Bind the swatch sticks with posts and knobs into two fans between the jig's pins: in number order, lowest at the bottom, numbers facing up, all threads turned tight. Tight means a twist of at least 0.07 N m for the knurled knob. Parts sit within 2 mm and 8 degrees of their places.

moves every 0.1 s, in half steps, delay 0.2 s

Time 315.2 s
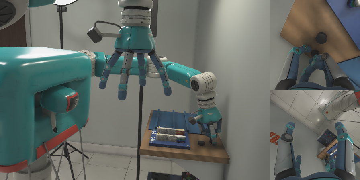C512 R504525371499600500529500596126t500427623i572500623m500572623r428500623e458485315 L576587444524597496404524515000t500488604i522500623m500516578r478500623e528528509

Lt500497497
Li497500500r503500500
Lt500497498
hold
Lt500497497i497500500r503500500
Lt500498497i497500500r503500500
Lr503500500
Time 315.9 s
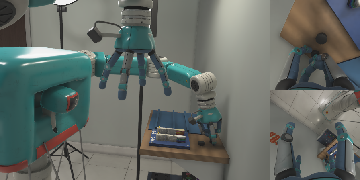C512 R504525371499600500529500596126t500427623i572500623m500572623r428500623e458485315 L576587444524597496404524515000t500488605i519500623m500516578r481500623e528528509

Lt500498497i497500500r503500500
Lt500497497
Li497500500r504500499
Lt500497497i496500499r505500498
Lr506500498
Lt500497497i495500498r506500497
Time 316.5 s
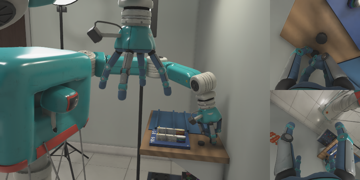C512 R504525371499600500529500596126t500427623i572500623m500572623r428500623e458485315 L576587444524597496404524515000t500488604i517500624m500516578r483500624e528528509

Li494500497
L498496500t500498497
L498488500
L498476500
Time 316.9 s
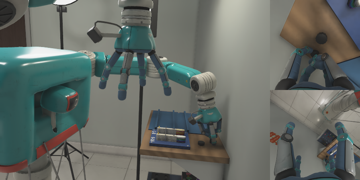C512 R504525371499600500529500596126t500427623i572500623m500572623r428500623e458485315 L576587444524597496404524515000t500488604i517500624m500516578r484500623e528528509

L498460500
L498448500
L497444503
L489446505
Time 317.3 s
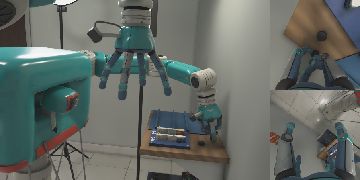C512 R504525371499600500529500596126t500427623i572500623m500572623r428500623e458485315 L576581444524597496404524515000t500488603i516500623m500516578r484500623e528524510

L463458510
L438472518
L414486527
L396494531e482482557
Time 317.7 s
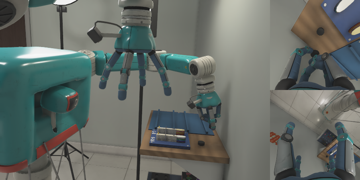C512 R504525371499600500529500596126t500427623i572500623m500572623r428500623e458485315 L571571446524597496404525515000t500488603i516500623m500516578r484500623e527519515

L390498532
L390498532
L392498532
L398498528
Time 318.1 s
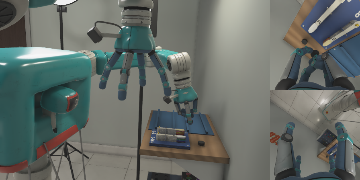C512 R504525371499600500529500596126t500427623i572500623m500572623r428500623e458485315 L549570453525597496404525515000t500488603i516500623m500516578r484500623e522516527

L421500523
L448498515
L473498508
hold
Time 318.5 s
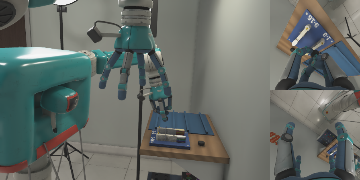C512 R504524371499600500529500596126t500427623i572500623m500572623r428500623e458485315 L530570458525597496404525515000t500488603i516500623m500516578r484500623e519515533

hold
hold
hold
hold
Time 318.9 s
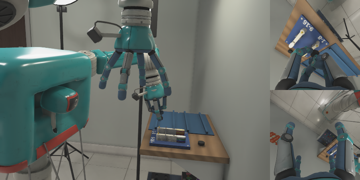C512 R504525371499600500529500596126t500427623i572500623m500572623r428500623e458485315 L528570459524597496404524515000t500488603i516500623m500516578r484500623e519515533

hold
L498504500
L498510500
L498518500
L498522500
L498522500
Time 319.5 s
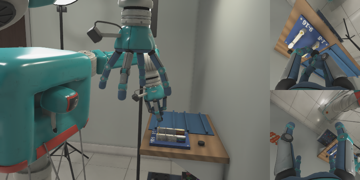C512 R504525371499600500529500596126t500427623i572500623m500572623r428500623e458485315 L528572459524597496404524515000t500488603i516500623m500516578r484500623e519516533

L498516502
L498510500
L498504500
L498500500
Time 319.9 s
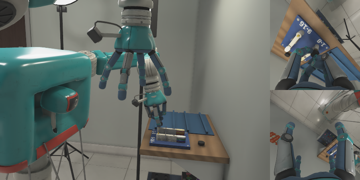C512 R504525371499600500529500596126t500427623i572500623m500572623r428500623e458485315 L528577459524597496404524515000t500488603i516500623m500516578r484500623e519519533

hold
hold
hold
hold
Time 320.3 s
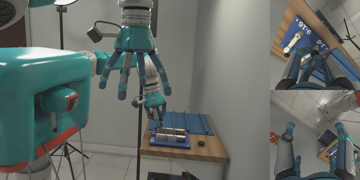C512 R504525371499600500529500596126t500427623i572500623m500572623r428500623e458485315 L528577459524597496404524515000t500488603i516500623m500517578r484500623e519519533

L500500500
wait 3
Lt500497497i503500500r497500500
hold
hold
Li503500500r497500500
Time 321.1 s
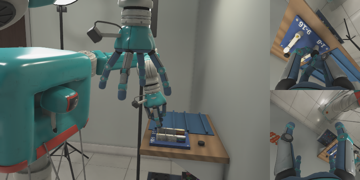C512 R504525371499600500529500596126t500427623i572500623m500572623r428500623e458485315 L528578459524597496404524515000t500488603i517500623m500516578r483500623e519519533

L498498500t500497497i503500500r497500500
hold
hold
hold
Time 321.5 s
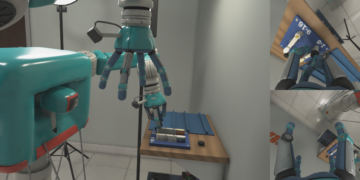C512 R504525371499600500529500596126t500427623i572500623m500572623r428500623e458485315 L528578459524597496404524515000t500488603i521500623m500516578r480500623e519519533

Lt500497497
hold
Lt500497498
Lt500497498
L500496500
L500486500t500497497
L505476497t500498497
L528470486501500506500
L551472472503500512500
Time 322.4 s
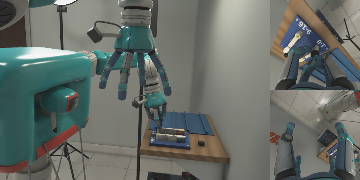C512 R504525371499600500529500596126t500427623i572500623m500572623r428500623e458485315 L529576459524597496404524515000t500488604i521500623m500516578r479500623e519518533

L579482458501500516500t500497496
L598492450502500518500e529506434
L607496446502500520500t500497497e531508416
L603498447504500520500t500497498e525510410
